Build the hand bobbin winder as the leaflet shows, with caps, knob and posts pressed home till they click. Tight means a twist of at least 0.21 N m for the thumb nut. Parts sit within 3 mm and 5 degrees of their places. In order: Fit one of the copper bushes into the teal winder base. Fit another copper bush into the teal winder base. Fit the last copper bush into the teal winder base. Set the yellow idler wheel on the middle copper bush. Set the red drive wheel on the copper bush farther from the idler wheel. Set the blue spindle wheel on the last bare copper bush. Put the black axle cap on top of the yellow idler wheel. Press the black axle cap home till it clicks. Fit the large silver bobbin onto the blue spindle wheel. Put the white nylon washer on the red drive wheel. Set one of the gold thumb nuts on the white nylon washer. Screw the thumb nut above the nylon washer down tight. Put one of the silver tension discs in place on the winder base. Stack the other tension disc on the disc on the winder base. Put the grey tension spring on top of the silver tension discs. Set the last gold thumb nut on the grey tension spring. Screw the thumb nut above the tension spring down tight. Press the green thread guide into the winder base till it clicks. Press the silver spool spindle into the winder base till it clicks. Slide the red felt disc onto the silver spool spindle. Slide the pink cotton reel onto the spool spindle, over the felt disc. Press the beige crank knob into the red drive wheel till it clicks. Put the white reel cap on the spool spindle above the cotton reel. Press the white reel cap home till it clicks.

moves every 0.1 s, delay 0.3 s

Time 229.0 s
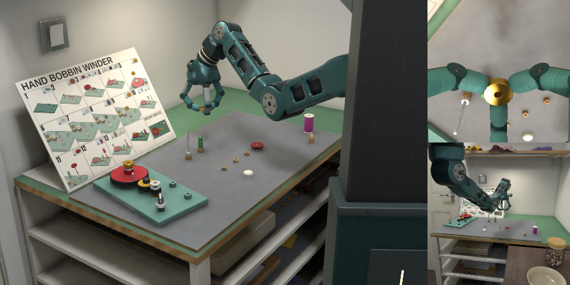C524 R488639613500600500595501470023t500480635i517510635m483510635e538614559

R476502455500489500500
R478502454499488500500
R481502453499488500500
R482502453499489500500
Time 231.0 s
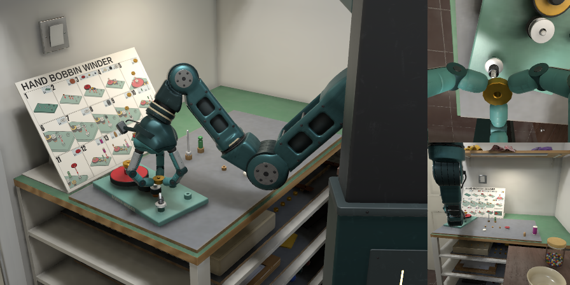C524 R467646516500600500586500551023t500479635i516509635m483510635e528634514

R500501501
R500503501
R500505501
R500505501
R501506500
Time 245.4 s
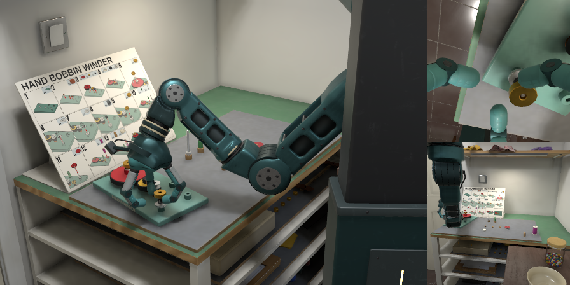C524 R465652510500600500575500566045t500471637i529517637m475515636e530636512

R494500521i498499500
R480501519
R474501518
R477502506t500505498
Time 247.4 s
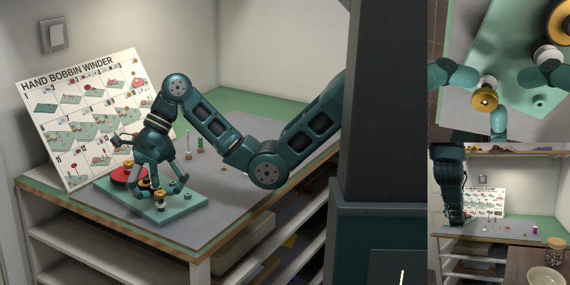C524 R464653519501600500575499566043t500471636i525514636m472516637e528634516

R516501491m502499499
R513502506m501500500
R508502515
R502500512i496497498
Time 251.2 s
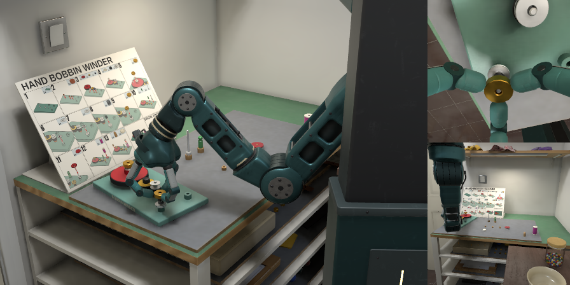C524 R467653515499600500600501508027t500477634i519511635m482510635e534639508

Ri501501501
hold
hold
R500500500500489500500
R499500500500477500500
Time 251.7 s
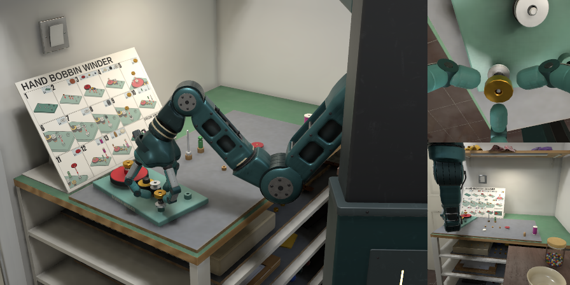C524 R467653515500600500600500508040t500472636i524514636m475514636e533639508

R499500501500473500500
R500500501500472500500
R500500500500472499500
R500499500500474500500
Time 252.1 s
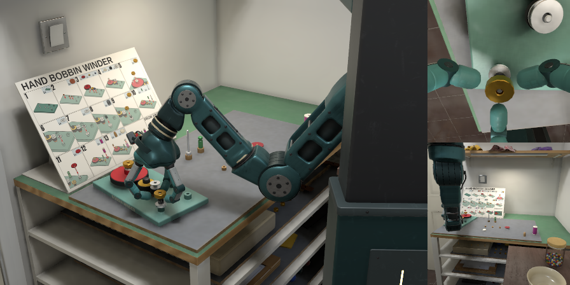C524 R467653515500600500594500534040t500472636i524514636m475514636e533638511

R500499500499484500500
hold
hold
hold
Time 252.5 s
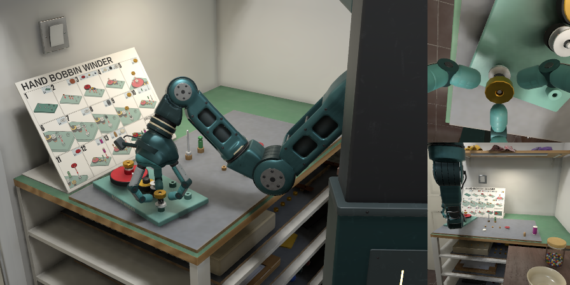C524 R467653515500600500576500565040t500472636i524514636m475514636e530636514

Rt500506500i496498500m505497500
Rt500512500i491495500m509495500
Rt500512500i490494500m510494500
Rt500500499i498499499m502499499
Rt500503495i492495493m508495493
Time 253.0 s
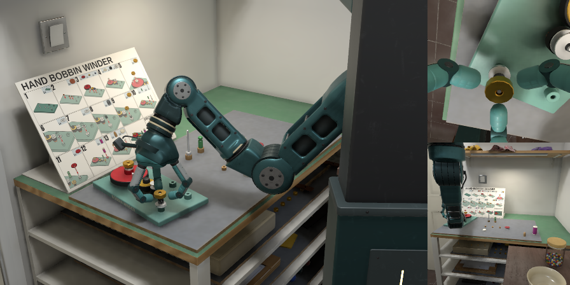C524 R467653515500600500576500565035t500475636i523513636m477513636e530636514

Rt500511490i484491485m517490485
Rt500516489i479488482m521488481
R500499500t500514491i480488484m520488483
hold
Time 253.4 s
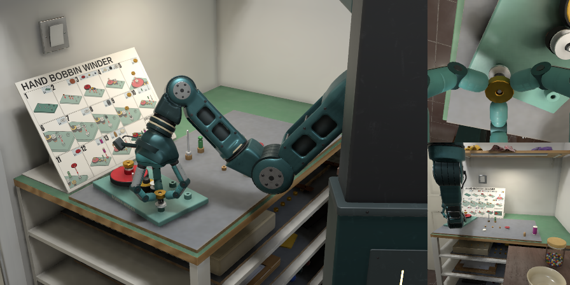C524 R467653515500600500576500565023t500480635i518510635m483510635e530636514

hold
R500499500500506500500
R500499500500517500500
R500499500500525500500
R501499500500527500500
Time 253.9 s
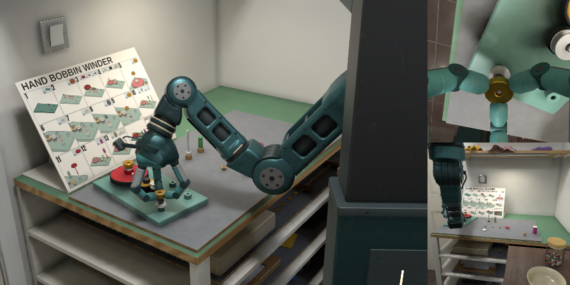C524 R467653515500600500578500562022t500481634i517510635m483510635e531636513

R501499500501523500500
R500498500501516500500
R501498500500512500500
R501498500500510500500
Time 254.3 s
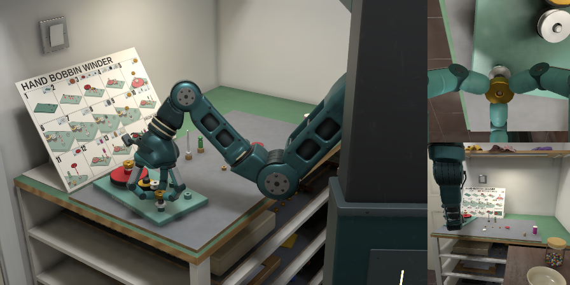C524 R467653515500600500595500531021t500481634i517510635m484510635e533638511

R500499500500510499500
R500498500500510499500
R500498500500508500500
hold
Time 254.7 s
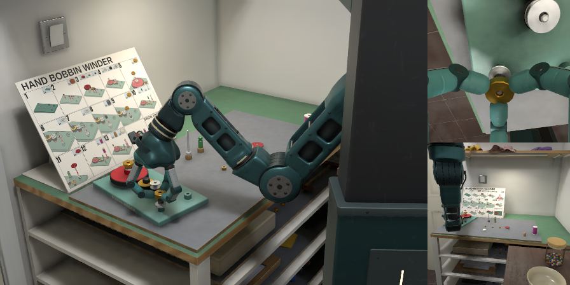C524 R467653515500600500599500517021t500482634i517510634m484509634e533639509

hold
Rt500510494i485490489m514491489
Rt500504498i494496497m505497497
Rt500499500i500500501m500500501
Rt500499500i501500500m499500500
Rt500498499i501501499m499501499
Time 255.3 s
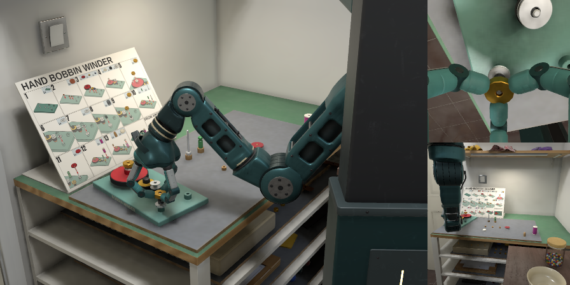C524 R467653515500600500599500511021t500481634i517510634m484509634e534639509

Rt500498499i501501499m499501499
Rt500494500i504503499m496503499
Rt500493501i507504500m493504500
Rt500494502i505503501m493504501
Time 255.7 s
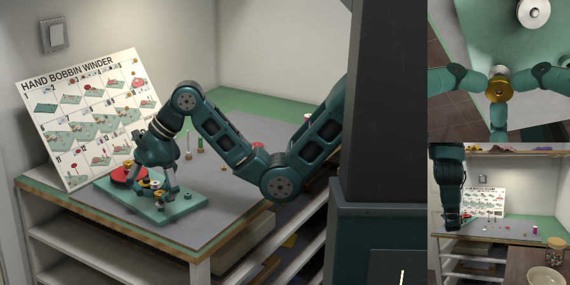C524 R467653515500600500600500510026t500479635i519511635m482511636e533639509

Rm496502501
Ri501501501
hold
hold
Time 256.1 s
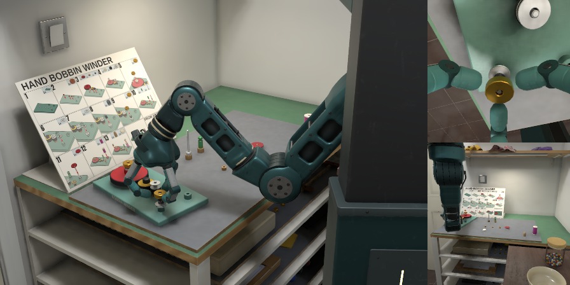C524 R467653515500600500600500510040t500472636i524514635m475514636e533639509

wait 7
R500499500
hold
R500497500
R500486501501500500500
R500473505502499500500
R499466516502500500500
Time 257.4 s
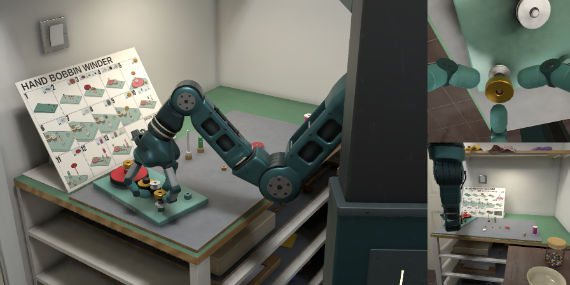C524 R467653515500600500600500510041t500471636i525514636m475515636e533639509

R497467530502502500500
R497479543501504500500
R499493550501505500500
R502501553501506501500
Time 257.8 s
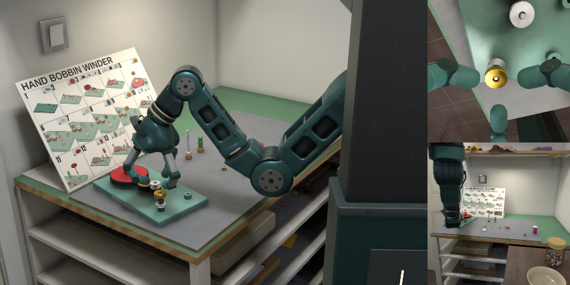C524 R466641520499600502600500509041t500471636i525514636m475515636e525632513

R504503553501506501500
R507503552500506501500
R509503552500507501500
R512503552501507501500
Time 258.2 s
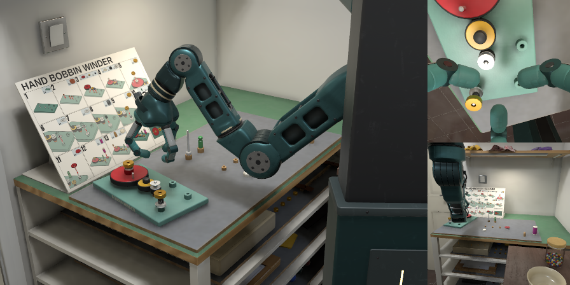C524 R466638541499600503600501502041t500471636i525514636m475515636e526629525

R515503551501507501500
R518503550501507502500
R520503549501507502500
R521503548501507501500
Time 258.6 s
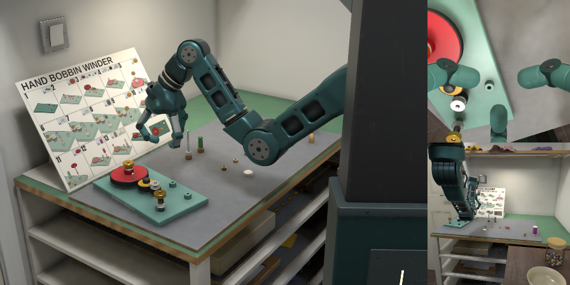C524 R470639564499600504600502492041t500471636i525514636m475515636e530627536

R523504547501507501500
R525507545501506502500
R526512541501506501500
R519520529500505501500
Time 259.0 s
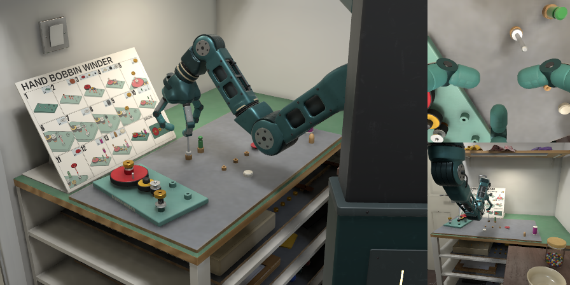C524 R479641585497600505598504481041t500471636i525514636m475515636e536626546

R510526515
R504518505501501500500
R501506501
hold
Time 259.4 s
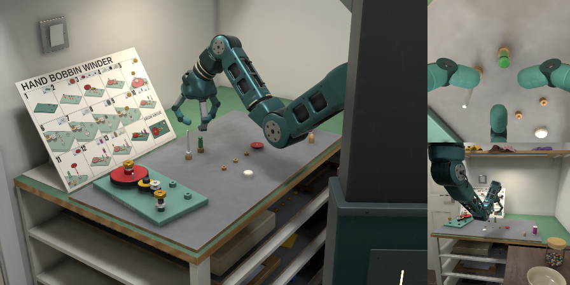C524 R488648601495600505596506473041t500471636i525514636m475515636e543627549

hold
R499508500t500503500i498499500m502499500
R497516500t500506500i496498500m504498500
R497520500500499500500
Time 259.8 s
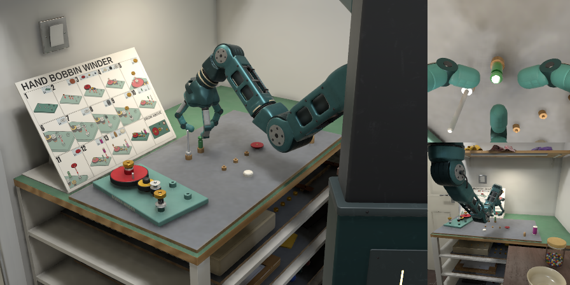C524 R489651601495600506596506473041t500471636i525514636m475515636e543628549

R499518500i496498500m504498500
R501514500t500502500i496498500m504498500
R501508500t500502500i496498500
R500503500t500499500i499500500m501500500
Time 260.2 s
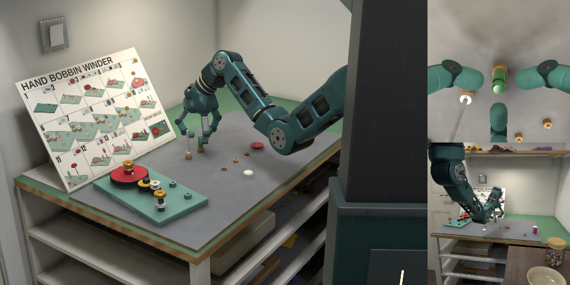C524 R488656601495600506596506473034t500476636i522513636m477513636e544630547

Rt500503498i494497497m506497497
Rt500501500i499499500m501499500
Rt500504498i494497497m506497497
Rt500500501i500500502m500500502
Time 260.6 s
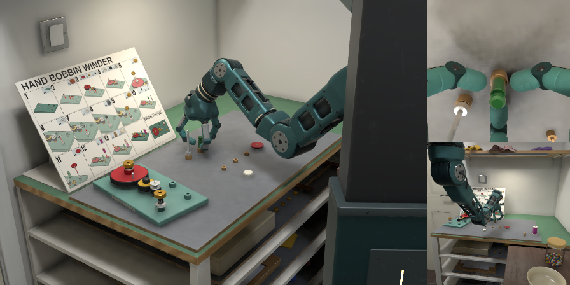C524 R488661601495600506596506474027t500478636i519511636m481511636e545631546

Rt500506501i497498502m504497502
Rt500509501i498499502m502499502
Rt500504501i496498501m504498501
Rt500504500i495497500m504497500
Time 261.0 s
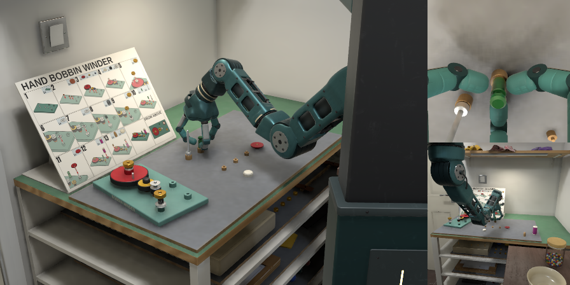C524 R488661601495600506596506474020t500480635i515509635m485509635e545631546

Rt500500499i498499499m502499499
Rt500502498i496498497m504498497
Rt500503497i495497495m505497495
hold
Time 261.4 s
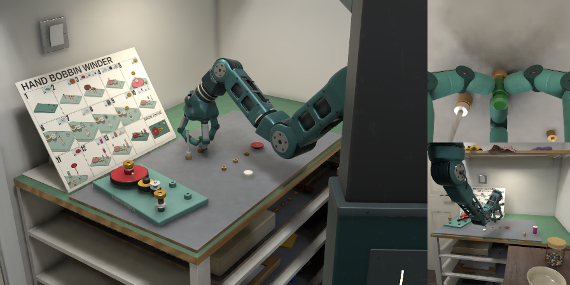C524 R488661601495600506596506474012t500486637i512507637m488507637e545631546

Rt500504498i494497496m505497497
hold
Ri495497497
hold
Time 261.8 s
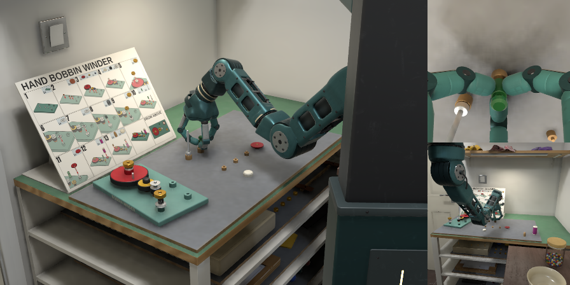C524 R488661601495600506596506474010t500487635i511507636m489507635e545631546

R500498500
R500486500
R500472500
R498461497
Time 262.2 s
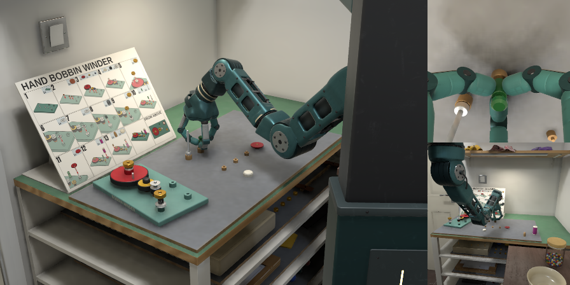C524 R488660601495600506596506474009t500487635i511507636m489507636e545631546

R496455492
R490456484499498500500
R485462474499497499500
R482474464500496499500
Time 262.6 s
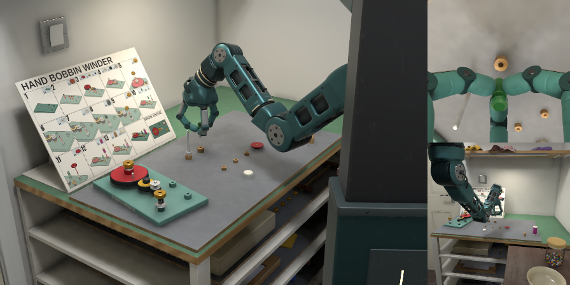C524 R487645600495600506596506474009t500487635i511507636m489507636e541626550

R480486458500496499500
R481496454500495500500
R483501453500495500500
R486504452499496500500
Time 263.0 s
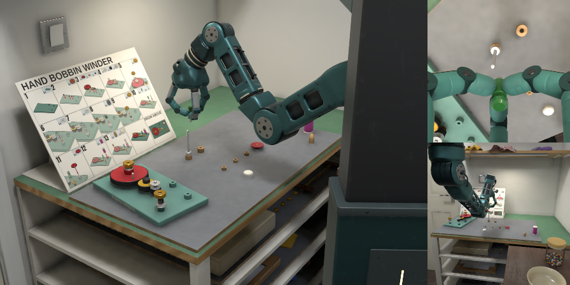C524 R480633585496600506598505479009t500487635i511507636m489507636e533623546

R488505452499496500500
R490506451500495500500
R492509452499495500500
R496520458499496500500
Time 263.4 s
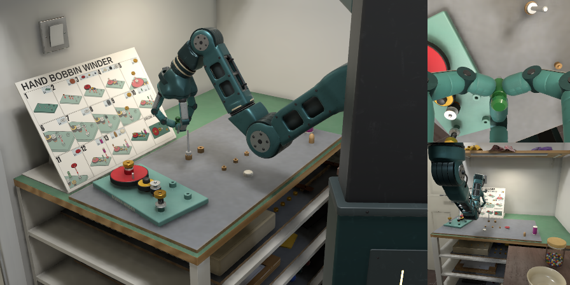C524 R473634565495600505599506486009t500488635i511507636m489507636e530628535

R498530466499497500500
R499533479
R500530491
R500519498
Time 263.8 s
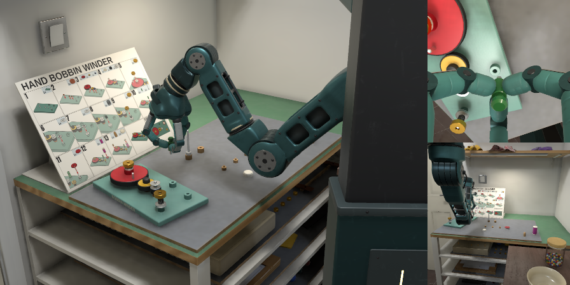C524 R471642546495600504600505492009t500488635i511507636m489507636e532635524

R500506500500499501500
hold
hold
R500500500
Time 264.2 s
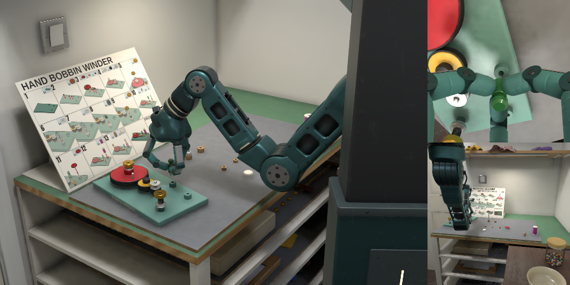C524 R471651544494600504600506493009t500488635i511507636m489507636e536639521

R501502500
R501505500500500499500
R501506500
R501505499
R500505500
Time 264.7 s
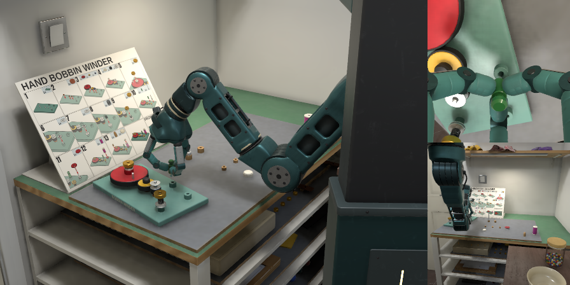C524 R471652544495600504600506493009t500488635i511507636m489507636e537639520

R500505500
R500505500
R500505500
R500505500
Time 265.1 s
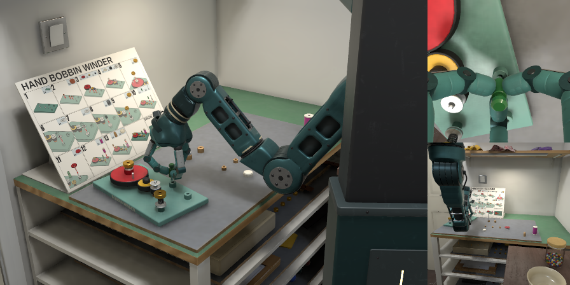C524 R471654544495600504600505493009t500488635i511507636m489507636e538640520

R501506500i494497497m507497496
R500508500t500504498i493496496m507496495
R499501501500500500500i492496496m508496495
hold
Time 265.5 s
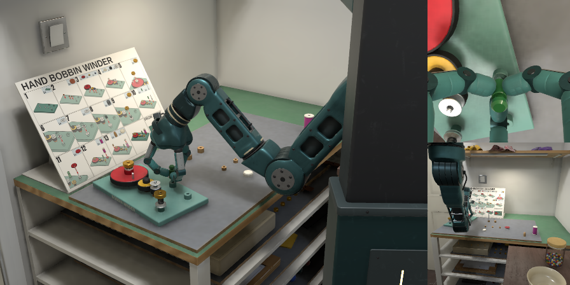C524 R471655544494600504600506493009t500488635i511507635m489507635e539640519

R499501500t500505498
hold
hold
hold
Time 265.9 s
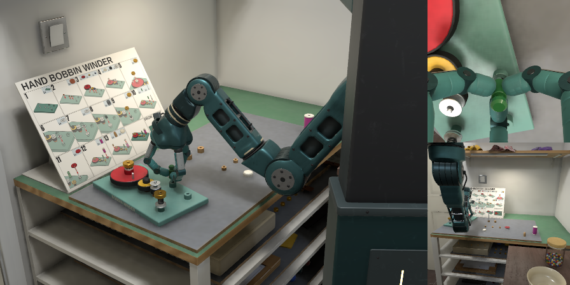C524 R471655544494600504600506493009t500488635i511506636m489507635e539640520

R500496500
R501492500
R500493500
R500497500
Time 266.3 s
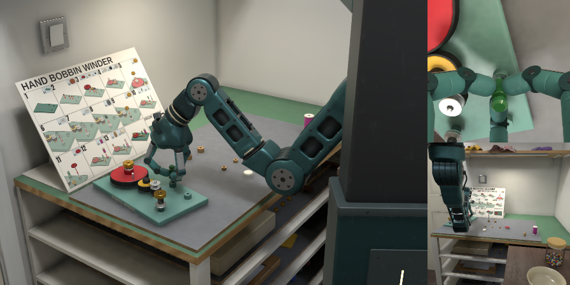C524 R471654544494600504600506493009t500488635i511506636m489507636e538640520

hold
hold
hold
R500501500500500499500
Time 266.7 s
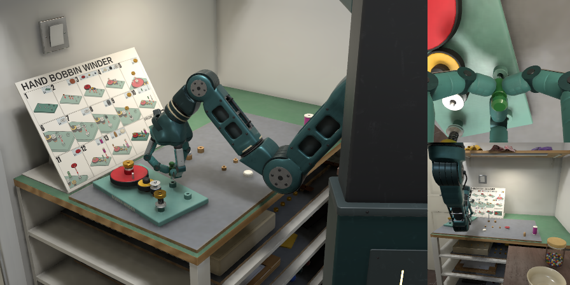C524 R471653544494600504600506493009t500488636i511506636m489507636e538639520

R500502500
R500503500
R500504500
R500504500
R500505499
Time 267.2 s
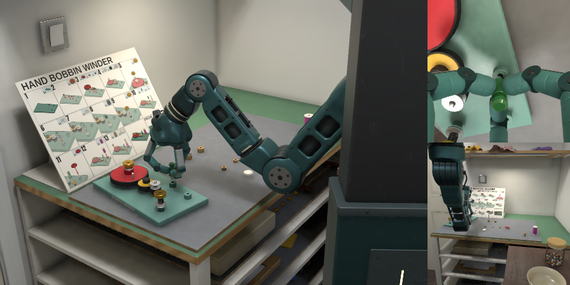C524 R471653544495600504600505493009t500488636i511506636m489507636e537639520

R500505499
R500505500
R500507500
R500508500
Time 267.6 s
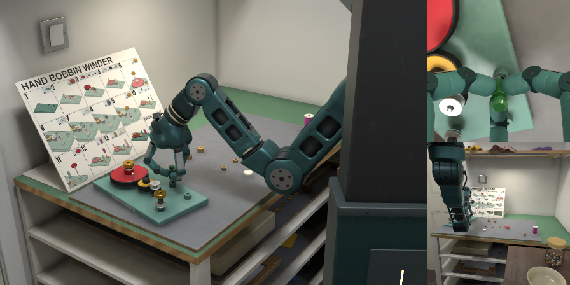C524 R471655544495600504600505493009t500488635i511506636m489507635e538640519

R499500500
hold
R499501500500500500500
R501501500
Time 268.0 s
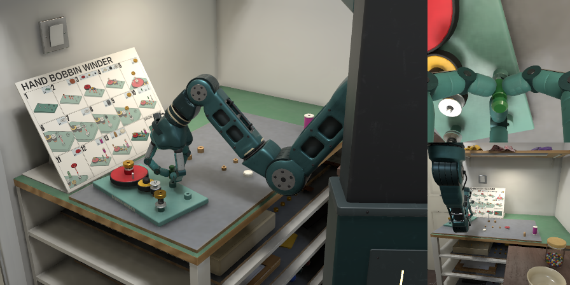C524 R471655543495600504600505493009t500488635i511506636m489507635e538640519

hold
hold
R500496500t500504498i493497495m508496495
R501491500i492496495
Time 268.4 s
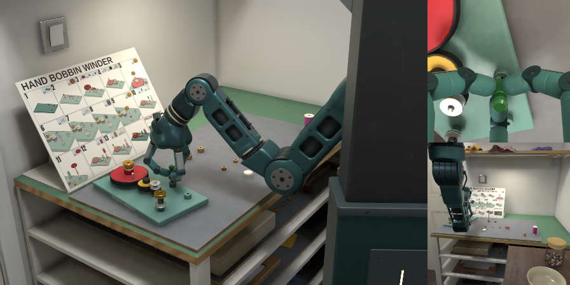C524 R471655544495600504600506493009t500488635i511506636m489507636e538640519

R500492500i493497496m507497495
Rt500503498i495498496m506498496
R500499500
Ri494498496
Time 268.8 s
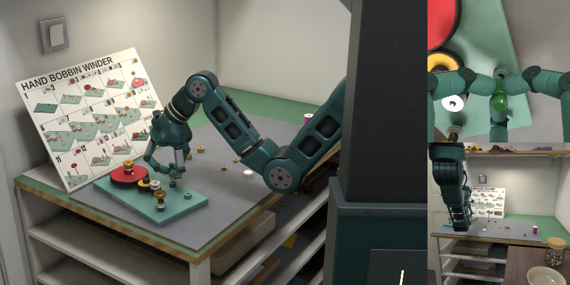C524 R471653544495600504600506493009t500488636i511506636m489507636e537639520

Ri494498497m506498496
R500501500500500499500
R500503501501500498500
R500504501501500498500
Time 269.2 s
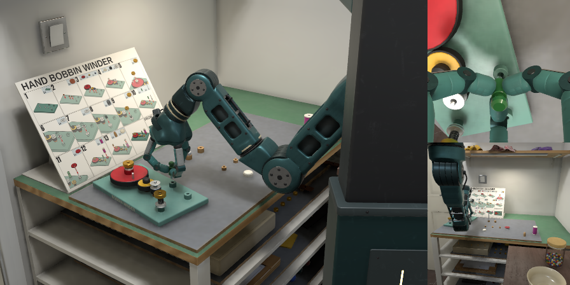C524 R471652544495600504600505493009t500488636i511507636m489507636e537639520

R500504500
R500504500
R501504500
R501505500
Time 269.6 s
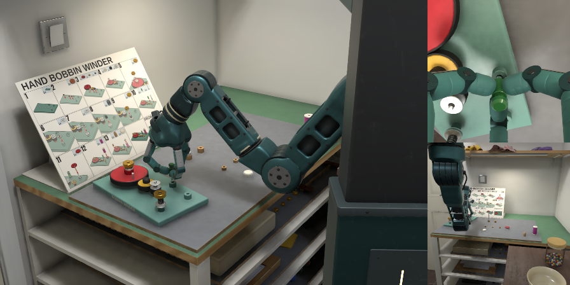C524 R471654544497600505600503493009t500488636i511507636m489507636e537639520

R500505500
R500506500
R500508500t500504498i493497496m507497496
Ri492497496m508497495
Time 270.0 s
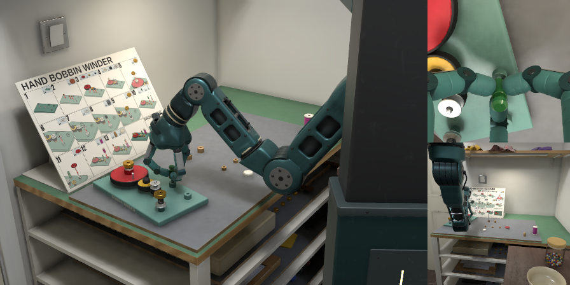C524 R471655544497600505600504493009t500488635i511507636m489507635e538640519

R500500500i492496496m508496495
Ri492496496m508496495
Rt500505498i492496495m508496495
Ri492497495m509496495
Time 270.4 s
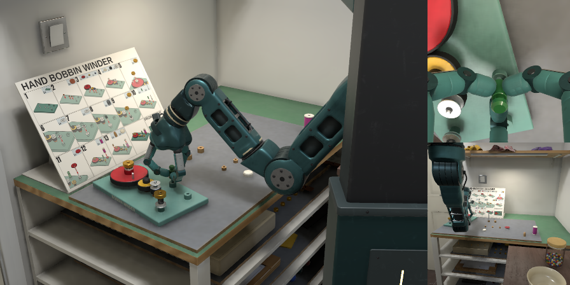C524 R471655544497600505600504493009t500488635i511507635m489507635e538640519

hold
hold
R500502501t500507495i488494492m512494491
R500503501t500510493i485492489m516492488
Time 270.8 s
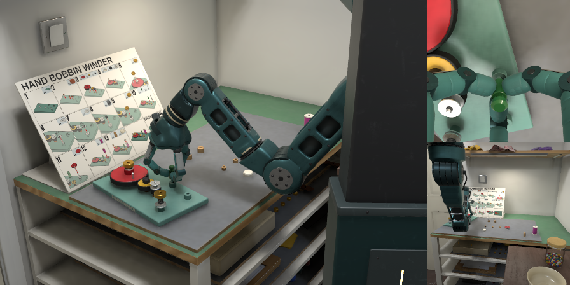C524 R471655544497600505600503493009t500488635i511506636m489507635e538640519

Rt500511493i484492488m516492488
Ri484492488m516492488
Ri484492488
R500502501i484492488m516492488
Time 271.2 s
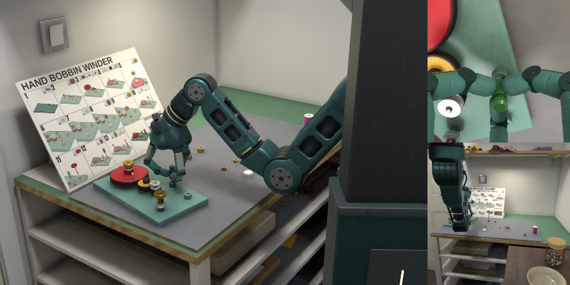C524 R471655544497600505600503493009t500488635i511506636m489507635e538640519

hold
R500501501
R500500500
R499501500i484492487m516492487
R499500500t500509493i485493489m515493488
R499499501t500507495i488494491m513494491
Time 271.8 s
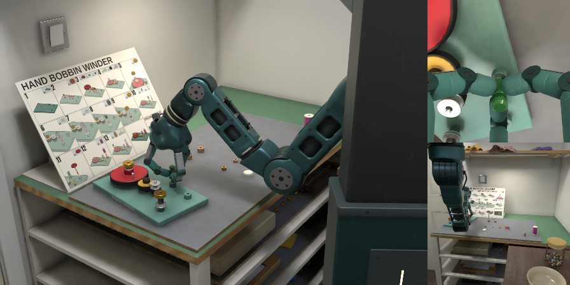C524 R471655544497600505600503493008t500488635i511506636m489507635e538640519

R498501501i488495492m512495491
R498502501i489495492m512495491
R499503501t500508494i487494490m513494490
R499504500t500509493i486493489m515493489
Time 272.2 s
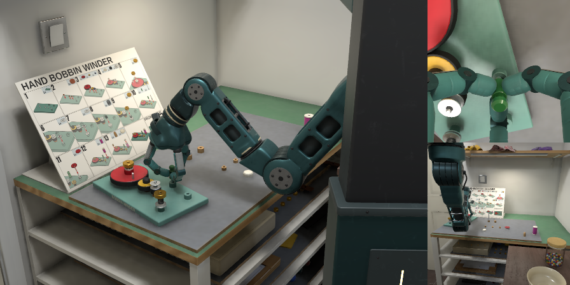C524 R471655544497600505600503493008t500488635i511506636m489507636e537640519

R499504500t500511493i484492488m516492488
R499505500i484492488m516492488
Ri484492488m516492488
R500504500i484492488m516492488
